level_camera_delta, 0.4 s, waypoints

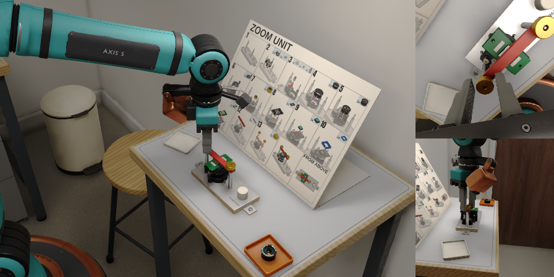R -7 725 903, 0 100 0, 2 0 -100, 29. Camera 814, 0 62 79, 100 1 0

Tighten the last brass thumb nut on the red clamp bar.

R500500500500534500471
